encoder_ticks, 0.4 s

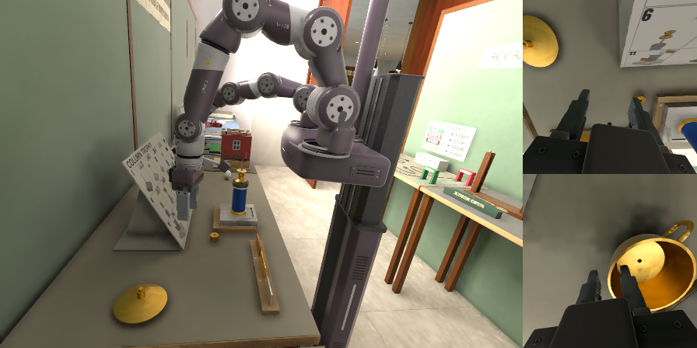R joints 17 78 17 39 0 46 -73, 567 -346 49, 0 0 -100, 83 -55 0, 30. L joints 5 23 45 95 0 16 -9, 396 220 150, 0 0 -100, -7 -100 0, 56. Torso joints 830. Base. Camera 221 824 484, -1 -94 -33, -99 -3 11
2244,2939,2236,2495,2045,2570,1213,30,2110,2315,2561,3129,2045,2230,1947,56,830,0,0,2048

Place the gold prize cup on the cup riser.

2244,2944,2231,2490,2046,2575,1212,0,2109,2316,2560,3128,2044,2231,1947,56,830,0,0,2048
